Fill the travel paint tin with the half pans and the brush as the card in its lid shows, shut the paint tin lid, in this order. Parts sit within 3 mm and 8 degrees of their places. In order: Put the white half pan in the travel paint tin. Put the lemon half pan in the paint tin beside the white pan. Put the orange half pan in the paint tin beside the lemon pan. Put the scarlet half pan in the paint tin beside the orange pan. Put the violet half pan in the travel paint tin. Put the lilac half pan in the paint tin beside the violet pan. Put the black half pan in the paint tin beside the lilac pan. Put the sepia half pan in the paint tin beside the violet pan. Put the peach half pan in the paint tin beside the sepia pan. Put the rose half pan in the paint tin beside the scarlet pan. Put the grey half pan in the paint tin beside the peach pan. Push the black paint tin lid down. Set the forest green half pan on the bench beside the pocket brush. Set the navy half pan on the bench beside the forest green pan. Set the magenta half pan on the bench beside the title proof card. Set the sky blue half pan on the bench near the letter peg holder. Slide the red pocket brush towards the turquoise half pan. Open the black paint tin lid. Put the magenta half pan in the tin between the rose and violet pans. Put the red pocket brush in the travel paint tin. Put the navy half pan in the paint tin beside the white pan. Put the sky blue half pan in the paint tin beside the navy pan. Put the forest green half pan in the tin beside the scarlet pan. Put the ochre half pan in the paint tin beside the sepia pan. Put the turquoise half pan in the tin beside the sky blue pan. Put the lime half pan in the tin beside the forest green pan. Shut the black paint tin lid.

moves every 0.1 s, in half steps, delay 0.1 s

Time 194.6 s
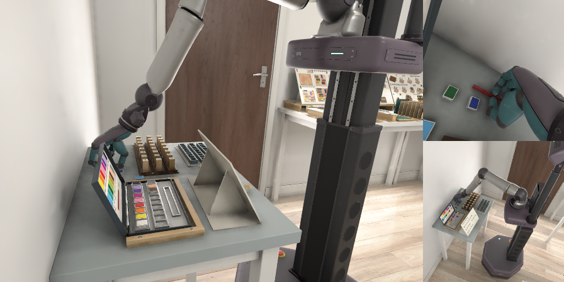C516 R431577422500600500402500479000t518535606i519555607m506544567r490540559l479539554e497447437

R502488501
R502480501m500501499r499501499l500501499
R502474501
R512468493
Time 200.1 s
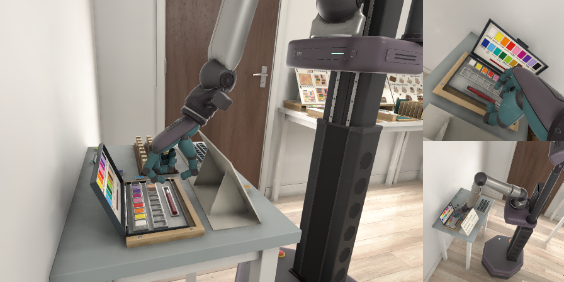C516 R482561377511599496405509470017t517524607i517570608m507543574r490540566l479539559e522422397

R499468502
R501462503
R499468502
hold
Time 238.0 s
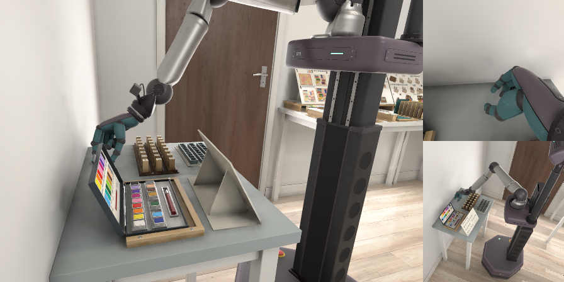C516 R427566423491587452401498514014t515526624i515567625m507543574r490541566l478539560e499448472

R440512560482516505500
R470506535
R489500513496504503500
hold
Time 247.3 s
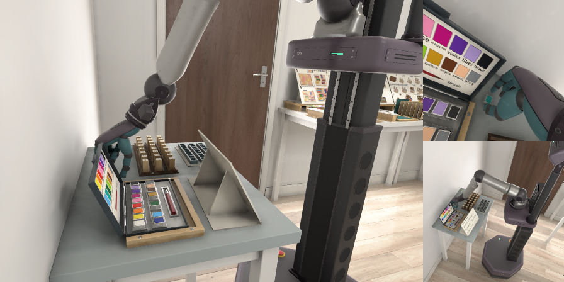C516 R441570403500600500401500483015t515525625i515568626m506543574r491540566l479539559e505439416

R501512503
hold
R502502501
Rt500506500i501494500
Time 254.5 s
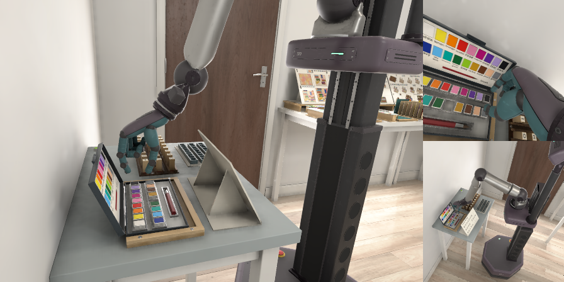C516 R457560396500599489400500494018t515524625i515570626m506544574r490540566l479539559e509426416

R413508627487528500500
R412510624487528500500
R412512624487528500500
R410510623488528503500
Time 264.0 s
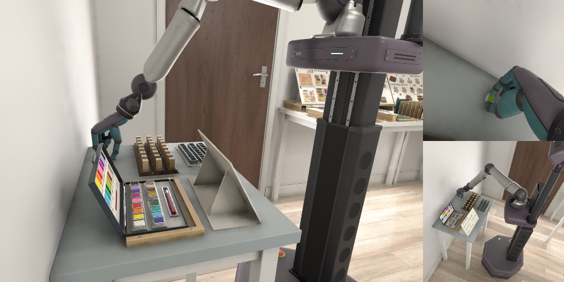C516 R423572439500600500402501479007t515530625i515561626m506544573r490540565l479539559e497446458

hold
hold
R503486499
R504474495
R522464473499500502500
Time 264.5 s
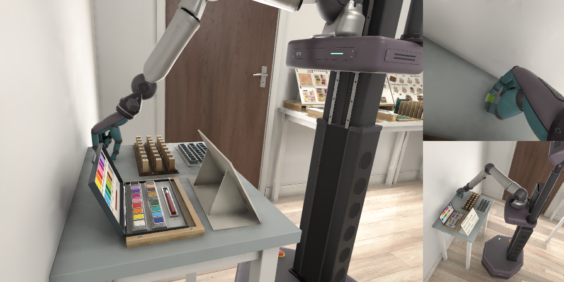C516 R423571439500600500402500479008t515530624i515561626m506544572r490540564l479539557e497445458

R542462445497498501500
R565462416496496503500
R579464400495496502500
R587468388495496502500
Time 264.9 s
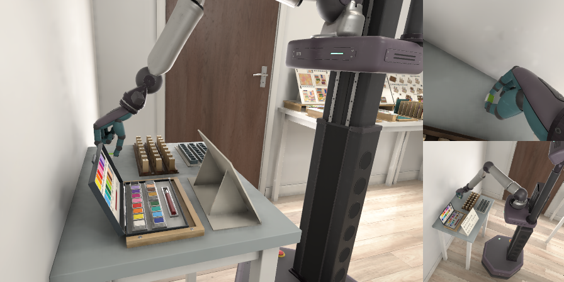C516 R431565428499600498402499478008t515530624i515561626m506544572r490540564l479539557e498436449

R590470386493496501500
R591472384493494501500
R592474382492494503500
R592476382494494504500
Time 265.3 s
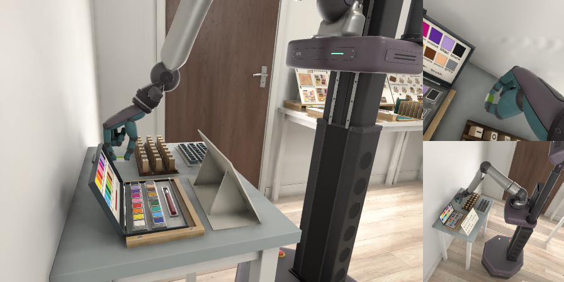C516 R445561409498600494403497475008t515530624i515561626m506544572r490540564l479539557e502428434

R592482382494494504500
R590486381493494501500
R589494383493494501500
R584504389493494501500
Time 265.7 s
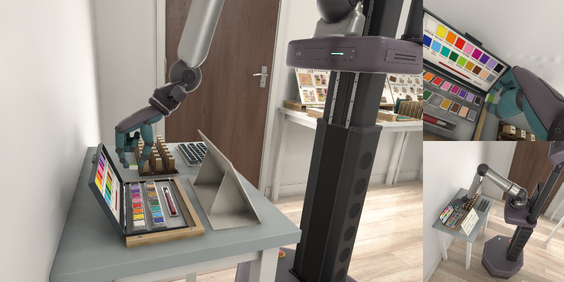C516 R459558390497600491404495473008t515530624i515561626m506544572r490540564l479539557e508424419

R579520400493494501500
R565540425
R551552449496496500500
R531544473
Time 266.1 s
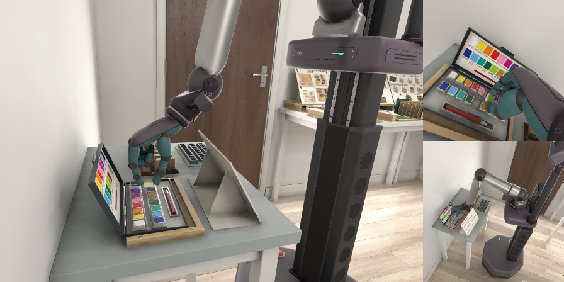C516 R470563376497599488405493470008t515530624i515561626m506544572r490540564l479539557e512429408

R517526488497498501500
R506510496
hold
hold
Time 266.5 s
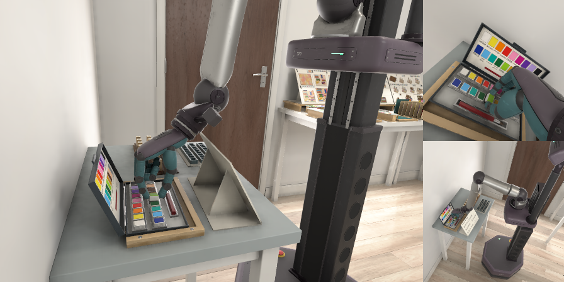C516 R472567375497599487405493469008t515530624i515561626m506544572r490540564l479539557e512432406

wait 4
R500500504
hold
hold
hold
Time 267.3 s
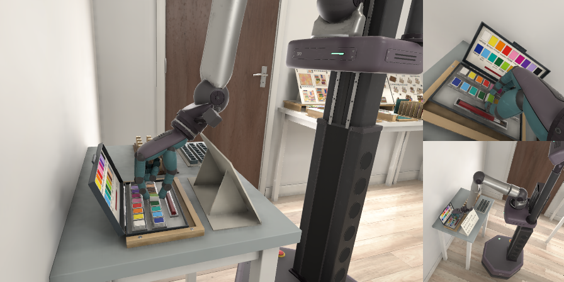C516 R472567375497599487405493469008t515530624i515561626m506544572r490540564l479539557e511432406

hold
R500502500500502500500
R498506499
R499508502503502499500
R502506505507502499500i500499500m500500499
R503504504515502496500t500501500m500500499
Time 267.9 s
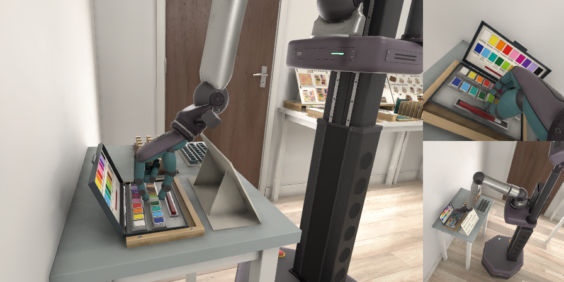C516 R471568375497599487405493470008t515530624i515561626m506544572r490540564l479539557e512433405

R501502498523500493500t500499500i500501500m500500501
R500498496523500493500t500496500i500503500m500500501
R502498496t500496500i500504500
R503496499
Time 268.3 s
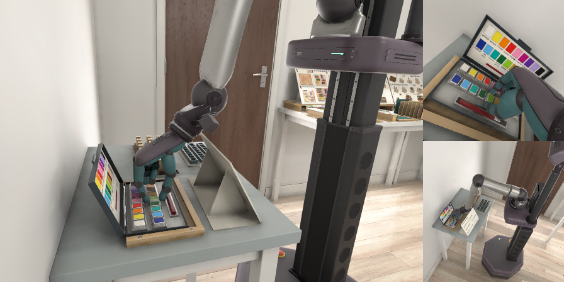C516 R472569375500600498405499470011t515528624i515563626m506544573r490540564l479539557e519432397

Rt500499500
R504494502i499502500
R503494504
R503494504
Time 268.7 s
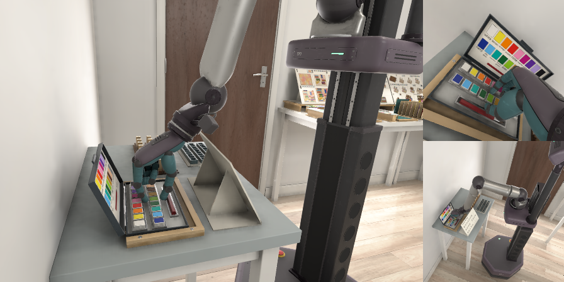C516 R472568375501600500405501470012t515527624i515565626m506544573r490540564l479539557e520432395

Ri500501500r500500501l500500501
R501496503t500501500m500500501
Rr500500502l500500502
hold
Rm500500501
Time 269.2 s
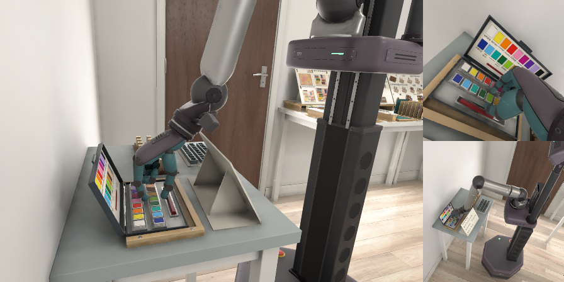C516 R472568375500600500405500470012t515528624i515566626m507544574r490540566l479539559e520431395

hold
R501488503
R499474502t500499500i500501500
R483440499501500498500
R466410497502500496500
R444386493503498495500
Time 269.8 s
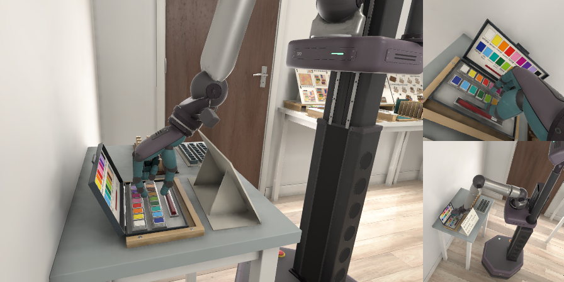C516 R471563375501600500405501470014t515527624i515567626m507544574r490540566l479539559e522425396

R431378491502498492500
R415386488502498492500
R407404486502498492500
R403436485503498493500
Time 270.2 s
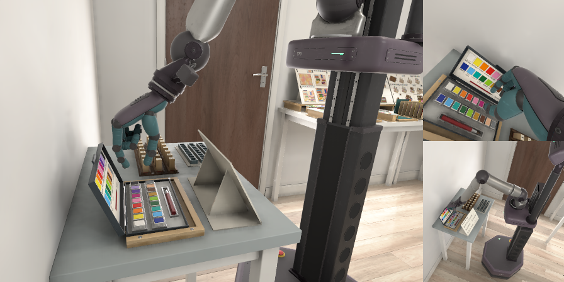C516 R460545373505600501405505470014t515527624i515567626m507544574r490540566l479539559e525415399

R406466484503500493500
R433486488
R463496494501500498500
hold
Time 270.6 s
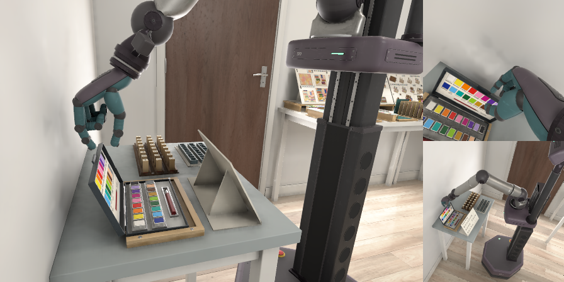C516 R447539370509600503405509469014t515527624i515567626m507544574r490540566l479539559e523419398

hold
hold
R503520504
R505540504
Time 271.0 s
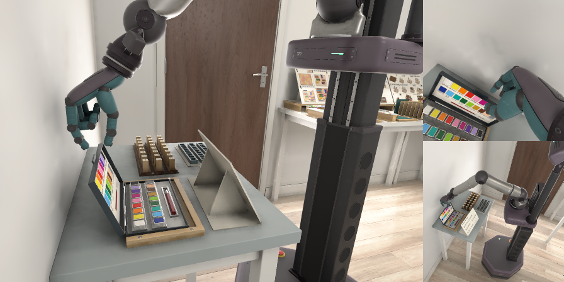C516 R446539370508600503405509469014t515527624i515567626m507544574r490540566l479539559e523420398

R506552505
R507548503t500501500i500498500
R507534503t501505499i501494498m500500499r500500499
R507520503t500504500i500497500m500499500r500501500
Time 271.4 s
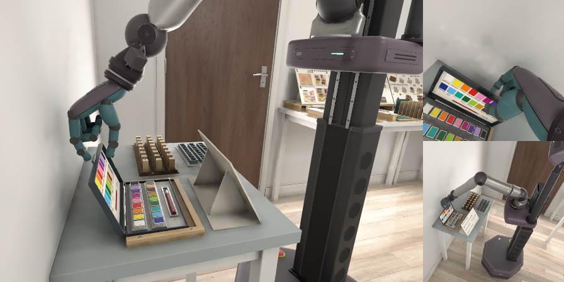C516 R446546370508600503405509469013t515527624i515566626m507544574r490540566l479539559e521425398

R513506506498500504500t500504499i500496499
R520494509497500507500t500506498i500494498m500500498r500501498l500501498
R526488510495500511500t500501500i500498500m499500500r500499500l501500500
R533484514496500513500t501504499i501496499m500500499r500500499l500500499
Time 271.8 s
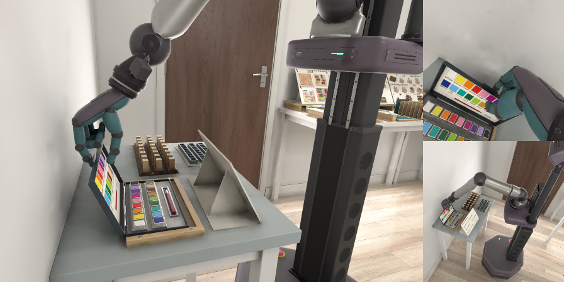C516 R448548371506600502405506469003t515533623i516560624m507543573r490541565l479539559e521423399

R538484514495500515500t501506499i501494499m500500497r500500497l500500498
R543486516495500515500t501508498i501492497m500500498r500500498l501500498
R547488518494498517500t500503499i500497499l501500499
R549492519491492518500t499495501i499505501m500500502r500500502l500500501
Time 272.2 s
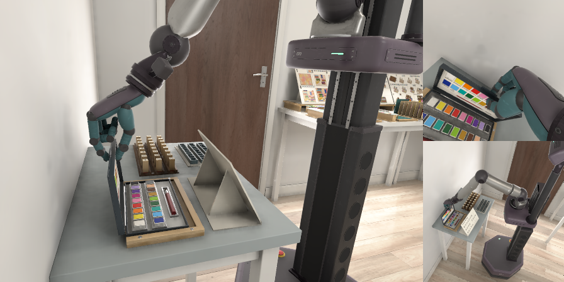C516 R454546373498600500405498469000t516537622i516556623m506543571r490540563l479539557e522418401

R550496520485476522500t499491502i499509502m500500502r500500502l500500502
R550500517477456525500t499488502i499512502m500500502r500500502
R551504513471440524500t500491501m500500502r500500502l500500502
R551506509465432521500t500494500i499506500
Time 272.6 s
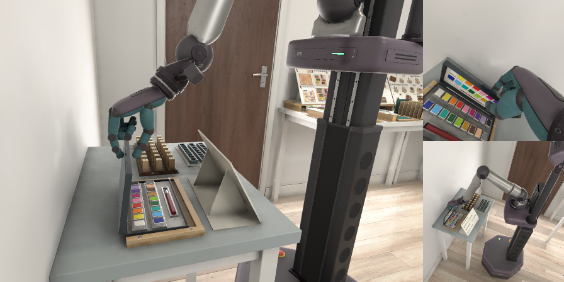C516 R461546376487599491411484457012t515528624i515566625m506543573r490540565l479539559e513417416

R555512506464428516500t500496500i499504500
R553516505464426511500t500496500i500504500
R552524507467424504500t500496500i500504500
R548530507471424500500t500495500i500505500e461582605
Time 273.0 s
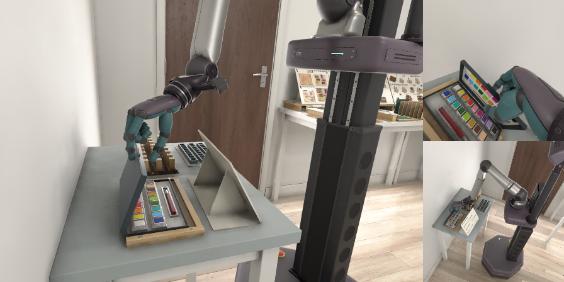C516 R469547375486594468435467431020t515522624i515571626m506543574r490540566l478539560e501426440

R544538510478426496500e472578562
R542544509482428491500t500496500i500504500
R540548508490430489500
R536550508495436487500
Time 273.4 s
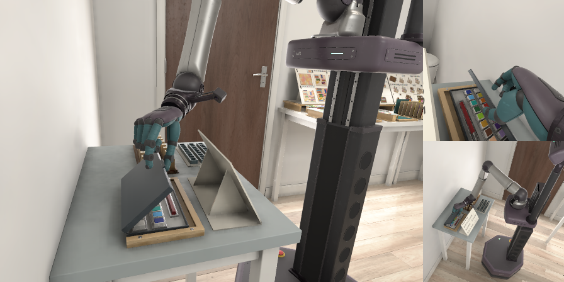C516 R476552375503589454465457416027t515517624i515576625m506543574r490540566l478539560e498438447

R531548508500454491500
R527544508
R521540508
R517536506
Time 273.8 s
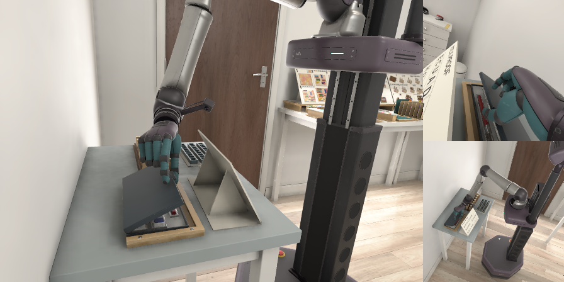C516 R481560376518588455484458411029t515516624i515577625m506543574r490540566l478539560e497445443

R513530504
R508524506500500500500
R504514520
R500506533504502500500t500505500i500495500
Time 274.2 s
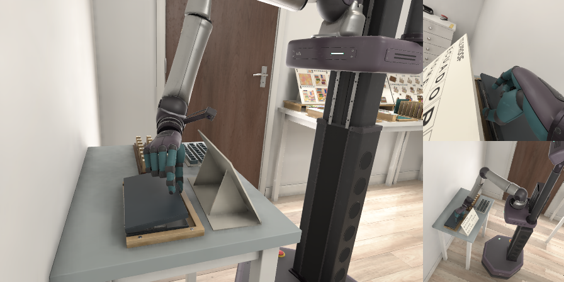C516 R483564377518588456485458411029t515516624i515577625m506543574r490540566l478539560e496449442

R501498540531508506500m500500499r500500499l500500499
R503492535558514512500t501510499i501491499m500500497r500500497l501500497e518402462
R507492523567514518500t501513498i501489498e525392448
R506496512557512520500t500501500i500498500m500500501r500500501l500500501e524418449
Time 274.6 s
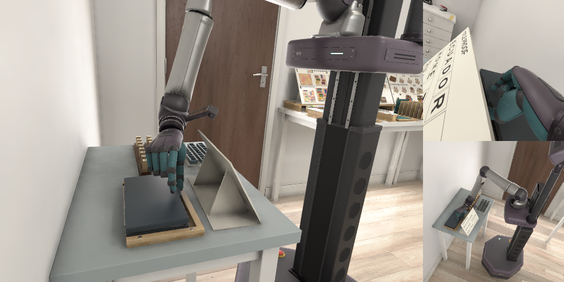C516 R483565383514595471482473405018t515523624i516570625m506543573r490540564l479539558e498438439

R506506505538506518500t499496501i499504501l500500502e516458461
R504514502523502513500e508488475
R504516502i499506501
R502512501505500503500
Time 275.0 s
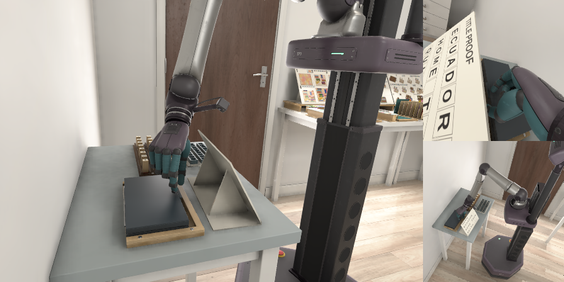C516 R483566384504599490480491402019t515522624i515569625m507543574r490540566l479539559e500433435

Rt500499500
Ri499505501
hold
Ri499506501
R501510503
R501496503i499507501
R501478503t500495500i499512501
R500446500507500499500i499513501
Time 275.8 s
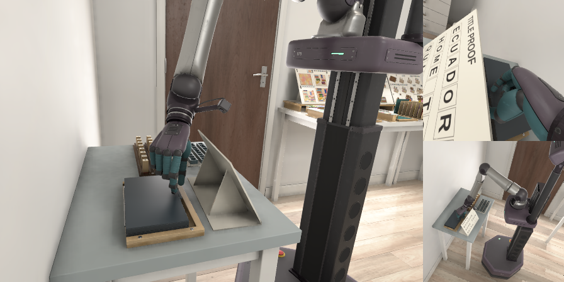C516 R483566385503600492480493402022t515521624i515573625m507543574r490540566l479539559e501432435

R503416499510500498500t500494500i500506500
R504402500512500499500t500493500i500502499
R511406501510500498500
R513412502
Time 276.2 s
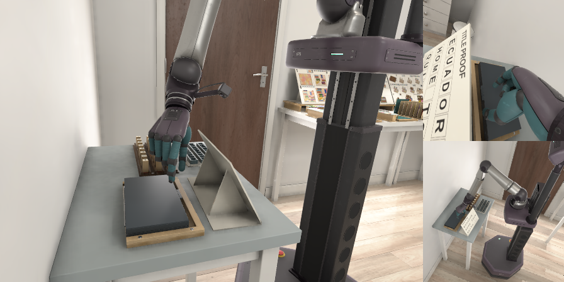C516 R483554385504600497480497402034t515514624i515582625m507543574r490540566l479539559e506418432

R516416503505500498500t500496500i500502500
R529406509
R546398515e563406512
R559410520
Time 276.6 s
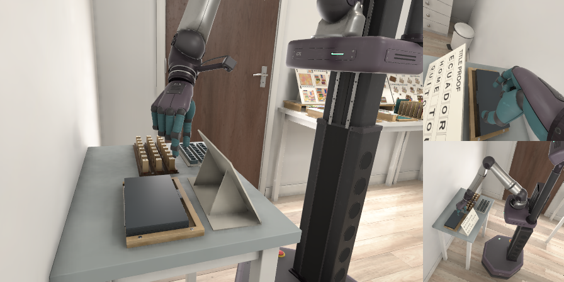C516 R485542385505600499479500402038t514510624i515583625m507543574r490540566l479539559e512409431

R560432522
R545462517
R524482509
hold
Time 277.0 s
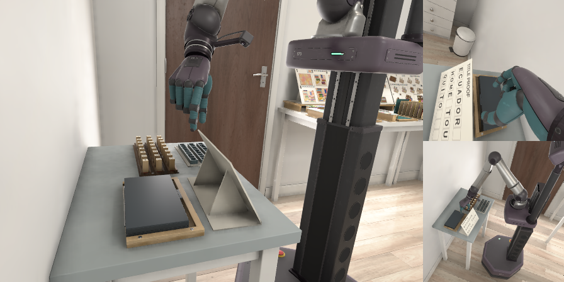C516 R494529388505600499479500402039t514509624i515584625m507543574r490540566l479539559e521396434

hold
hold
hold
hold
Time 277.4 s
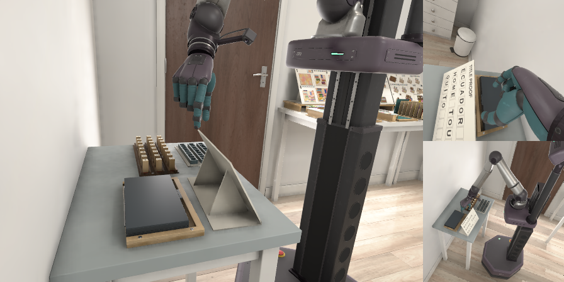C516 R495529388505600500480501402039t514509624i515584625m507543574r490540566l479539559e521396434

hold
hold
hold
hold
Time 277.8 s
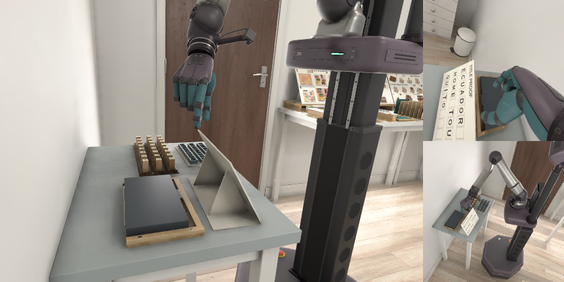C516 R495529388505600500480501402039t514509624i515584625m507543574r490540566l479539559e521396434

hold
hold
hold
hold
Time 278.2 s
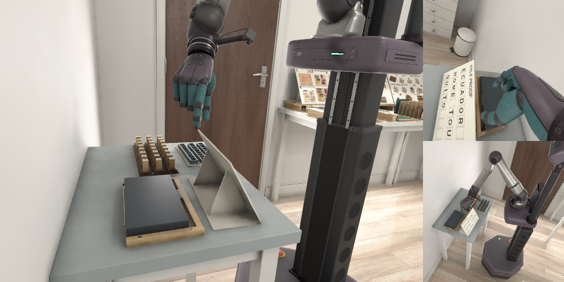C516 R495529388505600500480501402039t514509624i515584625m507543574r490540566l479539559e521396434

done
